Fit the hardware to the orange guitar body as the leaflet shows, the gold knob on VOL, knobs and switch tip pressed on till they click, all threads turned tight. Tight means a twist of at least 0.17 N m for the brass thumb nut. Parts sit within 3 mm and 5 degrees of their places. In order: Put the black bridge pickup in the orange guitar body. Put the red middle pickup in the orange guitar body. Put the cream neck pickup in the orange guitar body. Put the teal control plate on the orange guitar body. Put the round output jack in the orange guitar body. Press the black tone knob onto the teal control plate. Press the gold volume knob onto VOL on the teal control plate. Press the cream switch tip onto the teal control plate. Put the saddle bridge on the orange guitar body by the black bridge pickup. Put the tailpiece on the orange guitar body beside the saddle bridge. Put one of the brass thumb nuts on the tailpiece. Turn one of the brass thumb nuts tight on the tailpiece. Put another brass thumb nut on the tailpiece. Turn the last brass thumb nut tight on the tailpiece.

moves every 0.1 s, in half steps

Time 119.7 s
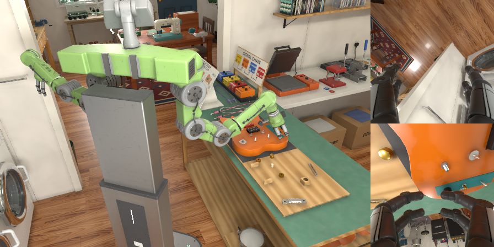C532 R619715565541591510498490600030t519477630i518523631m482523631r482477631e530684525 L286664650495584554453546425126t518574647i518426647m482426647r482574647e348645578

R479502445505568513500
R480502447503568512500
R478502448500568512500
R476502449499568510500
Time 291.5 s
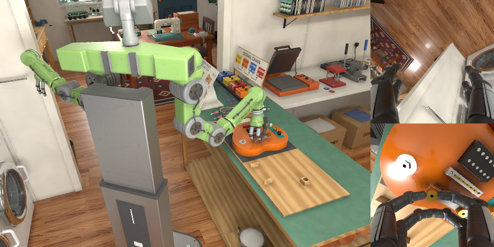C532 R590720564511599492557500582018t519483631i518517631m482505630r482495629e524685526 L286664650495584554453546425126t518574647i518426647m482426647r482574647e348646578

R494500490499610498500
R490500492499610498500
R491500493500598500500
R493500497500578500500
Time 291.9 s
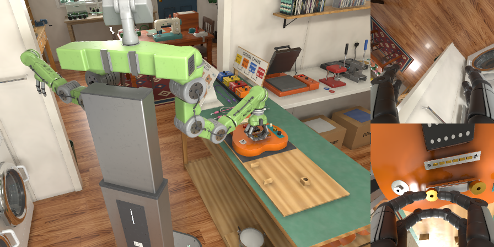C532 R587720562501599486599500510018t519483631i518517631m482505630r482495629e526682528 L286664650495584554453546425126t518574647i518426647m482426647r482574647e348646578

R496500498500548500500
R499500498500520500500
hold
hold
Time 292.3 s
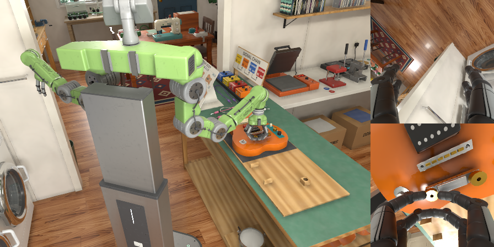C532 R586720562499599486600500495018t519483631i518517631m482505630r482495629e527680528 L286664650495584554453546425126t518574647i518426647m482426647r482574647e348646578

R503500498500500500500t499511495i501485492m500487492r500513492
Rt500503499i500496499m500496499r500504499
Rt500499500i500501500m500501500r500499500
Rt500498500
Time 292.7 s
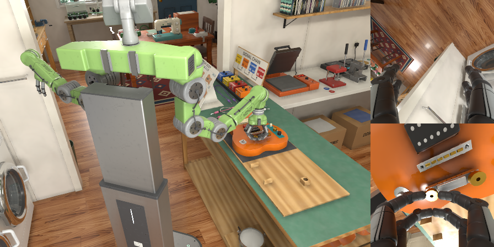C532 R586720562499599486600500495021t519481631i518518631m482507631r482493630e527680528 L286664650495584554453546425126t518574647i518426647m482426647r482574647e348646578

Ri500502500m500501499r500499499
Rt500498499i500503499m500502499r500498499
Rt500495499i500507500m500509500r500491500
Rt500491500i500509500m500516501r500484501
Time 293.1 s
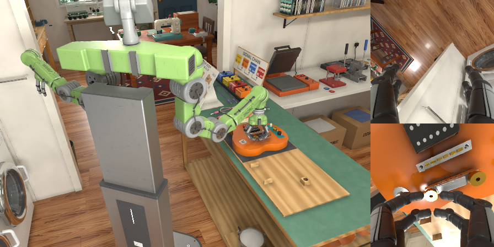C532 R586720562499599486600500495030t519477631i518523631m482512630r482488630e527680528 L287664650495584554453545425126t518574647i518426647m482426647r482574647e348646578

Rt500494500i500505500m500514501
Rt500499500i500501500
Rt500503500i500498500
Rt500503500
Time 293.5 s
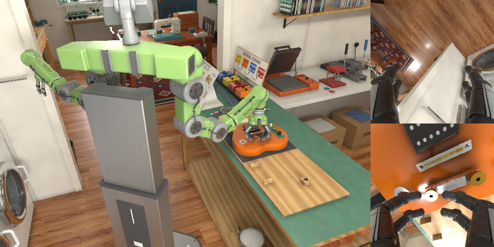C532 R586720562499599486600500495035t519474631i518525631m482523631r482477631e527680528 L286664650495584554453546425126t518574647i518426647m482426647r482574647e347646578

hold
R501500497t500501500
R501498497500496500500
R503496498500484500500
R505494497500466500500
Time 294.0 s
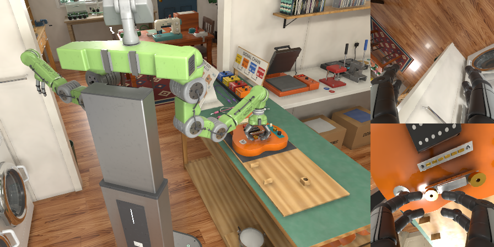C532 R586719562500599486600500500033t519476631i518524631m482524631r482476631e527679528 L287664650495584554453546425126t518574647i518426647m482426647r482574647e347646578

R509492499500444500500
R512494500500426500500
R514498503500408500500
R513500506501398502500
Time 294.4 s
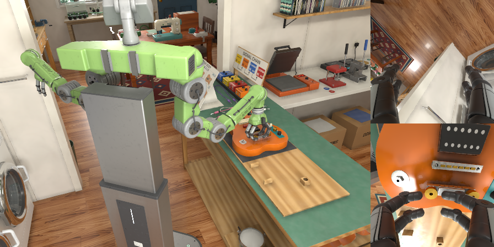C532 R589718563508599487585500552033t519476631i518524631m482524631r482476631e525680527 L286664650495584554453546425126t518574647i518426647m482426647r482574647e347646578

R511500507501394502500
R511498510502392499500
R507500512502392499500
R504500511500394500500
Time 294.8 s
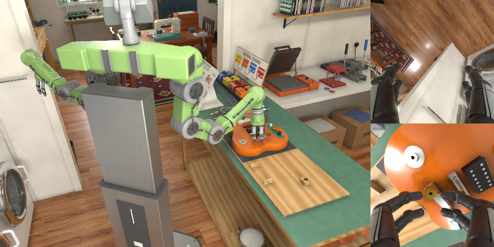C532 R591718566514599497521500598033t519476631i518524631m482524631r482476631e523681525 L286664650495584554453546425126t518574647i518426647m482426647r482574647e347646578

R500500512500394500500
R498500513500394500500
R496500512500394500500
R493500509500392500500
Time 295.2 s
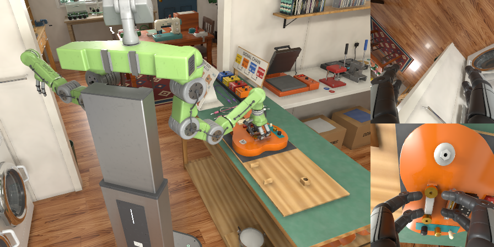C532 R590718569513599506453500588033t519476631i518524631m482524631r482476631e522679523 L286664650495584554453546425126t518574647i518426647m482426647r482574647e347646578

R490500506501392502500
R487500505501392502500
R486500504500392500500
R486500499500394500500
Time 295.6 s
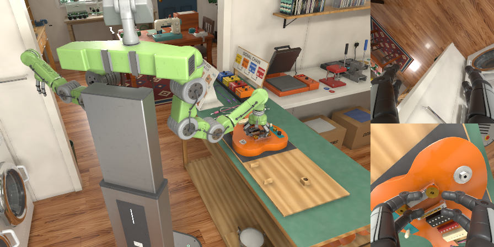C532 R587718571504599513403500525033t519476631i518524631m482524631r482476631e523676523 L287664650495584554453546425126t518574647i518426647m482426647r482574647e347646578

R486498497500394500500
R487500494501396502500
R489502490501406502500
R494502490500420500500
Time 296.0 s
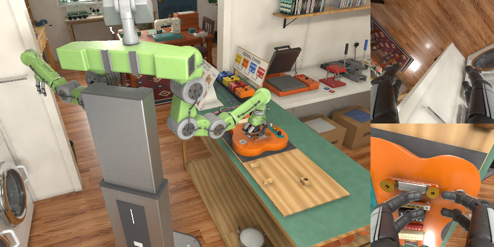C532 R584719570492599511418500443033t519476631i518524631m482524631r482476631e524671524 L286664650495584554453546425126t518574647i518426647m482426647r482574647e347646578

R495502491500440500500
R497504495502458499500
R497506495500476500500
R500504496500488500500
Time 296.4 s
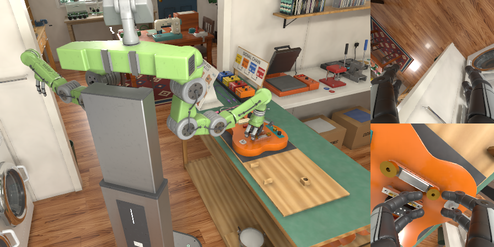C532 R582720569489599508442500418033t519476631i518524631m482524631r482476631e525669524 L286664650495584554453546425126t518574647i518426647m482426647r482574647e347646578

hold
hold
Rt500501500i500499500m500499500r500501500
Rt500505500i500495500m500495500r500505500
Ri500495500
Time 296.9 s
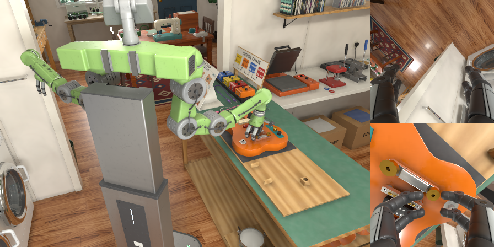C532 R583720569489599508444500417027t519479631i518522631m482521631r482479631e525669524 L287664650495584554453546425126t518574647i518426647m482426647r482574647e347646578

Rt500504500i500495500m500495500r500505500
Rt500503500i500499500m500495500r500505500
Rm500495500r500505500
Rt500503500m500495500r500505500
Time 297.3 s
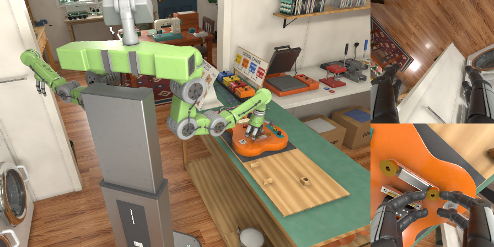C532 R582720569489599508444500417022t519482631i518521631m482515631r482485631e525669524 L286664650495584554453546425126t518574647i518426647m482426647r482574647e347646578

Rt500503500m500495500r500505500
Rt500499500m500495500r500505500
Rm500495500r500505500
Rm500495500r500505500
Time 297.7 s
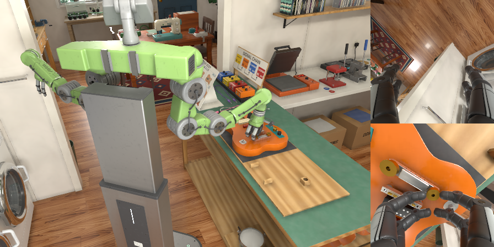C532 R582720569489599508444500417023t519482631i518521631m482509631r482491631e525669524 L286664650495584554453546425126t518574647i518426647m482426647r482574647e347646578

Rm500495500r500505500
Rt500504498i500494497m500495497r500505497
Rt500510495i500486493m500489492r500511492
Rt500514492i500479488m500483486r500517486
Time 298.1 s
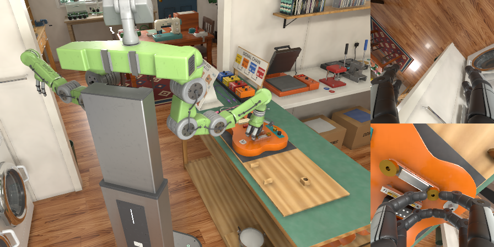C532 R582720569489599508444500417019t519484630i518519630m482506629r482494629e525669524 L286664650495584554453546425126t518574647i518426647m482426647r482574647e347646578

R502500499500508500500m500483487r500517487
R504500500500522500500t500514492i500478488m500481487r500519487
R505500501501544502500
R508500502500566500500t499514492i500477487
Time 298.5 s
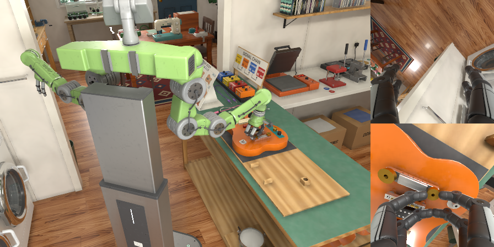C532 R583720570491599511425500434018t519485630i518519631m482506630r482494630e525670524 L286664650495584554453546425126t518574647i518426647m482426647r482574647e347646578

R513502502500586500500
R515502502500602500500
R516502500500610500500
R517502497500614500500
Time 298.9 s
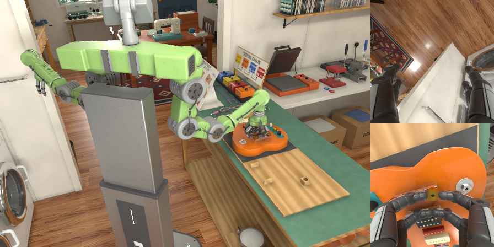C532 R587720571501599514400500504018t518485630i518519631m482506630r482494630e523676523 L286664650495584554453546425126t518574647i518426647m482426647r482574647e347646578

R516502495500614500500
R516502493500614500500
R514502489502612499500
R512502488502612499500
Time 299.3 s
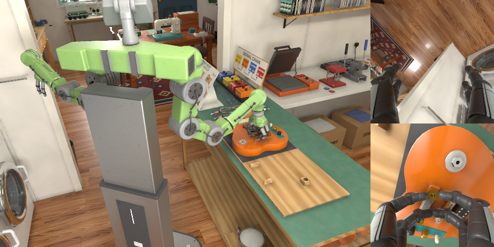C532 R590720569510599510430500571018t518485630i518519631m482506630r482494630e522681523 L286664650495584554453546425126t518574647i518426647m482426647r482574647e348646578

R511502487500614500500
R508502486500614500500
R505502485500614500500
R502502485500614500500
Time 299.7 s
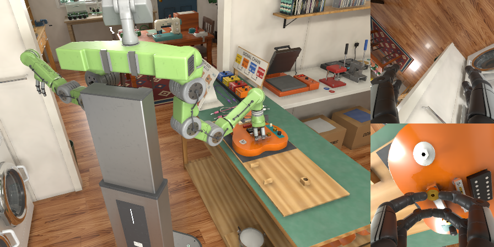C532 R590720565514599497519500598018t518484630i518519631m482506630r482494630e522682524 L286664650495584554453546425126t518574647i518426647m482426647r482574647e348646578

R501502486500608500500
R500502488500598500500
R498500489500590500500
R497500490499584498500e507488508 Le500502500
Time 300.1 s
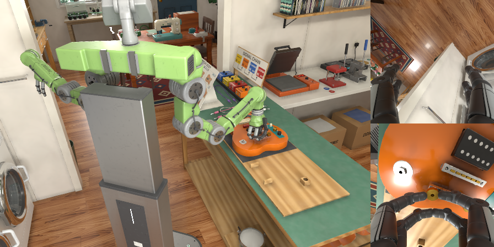C532 R589720563508599489579500562018t518484631i518518631m482506630r482494630e525682526 L286664650495584554453546425126t518574647i518426647m482426647r482574647e348646578

R496502493499578498500
R497502495500570500500
R497502495500562500500
R498502497500554500500
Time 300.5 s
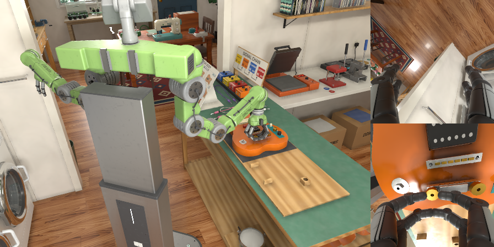C532 R587720562503599486598500521019t518484631i518518631m482506630r482494630e526681527 L286664650495584554453546425126t518574647i518426647m482426647r482574647e348646578

R499502498500544500500
R501502497500534500500
R502502496500522500500t501516490i499479487
hold
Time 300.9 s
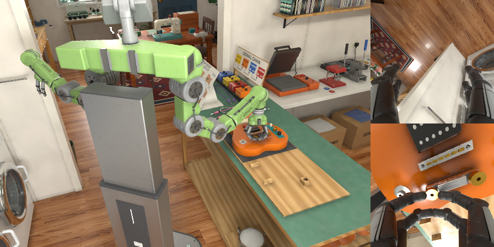C532 R586719562499599487600500496019t518483631i518518631m482506630r482494630e527680527 L286664650495584554453546425126t518574647i518426647m482426647r482574647e348646578

hold
R503500498500500500500
hold
hold
